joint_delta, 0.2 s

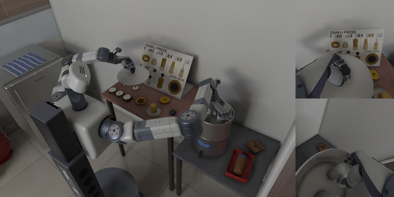R joints 123 62 -128 82 71 -97 108, 541 -566 280, 0 0 -100, -8 -100 0, 38, tips 15 10 124, 15 82 125, 6 44 70, -10 41 61, -21 40 56. L joints 100 40 -69 119 70 -85 104, 517 48 432, 14 -53 -84, -97 -26 0, 24, tips 15 -26 124, 21 -67 125, 4 -65 126, -12 -57 120, -28 -62 110. Torso joints 517. Base. Camera -380 -789 1210, 59 48 -65, 57 -82 -8

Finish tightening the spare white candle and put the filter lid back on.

R510600549592424606272499t500500500i500500500m500499504r500499504l501500502 L501500500500501499500485t504475492i499517494m500508497r500499501 B500500500
